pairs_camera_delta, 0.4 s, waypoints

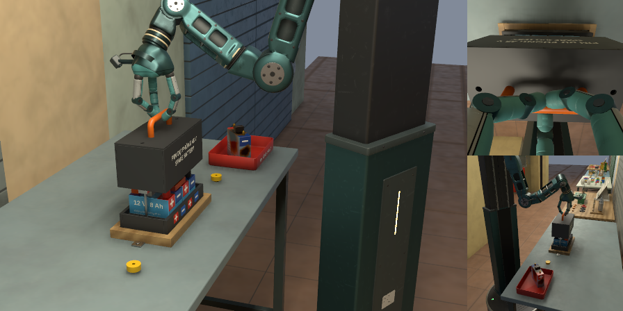R -176 -95 1428, 4 95 31, 74 -24 63, 6, tips 0 -7 146, 7 4 147, -17 10 152. Base. Camera 1450, 0 -94 -35

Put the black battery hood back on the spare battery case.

position x=+1 y=+46 z=+18 grip=+2 thumb thumb_x=+0 thumb_y=+11 thumb_z=-7 index index_x=-21 index_y=-12 index_z=-17 middle middle_x=+32 middle_y=-19 middle_z=-25 | base forward=+0 left=+0 turn_left=+0.0
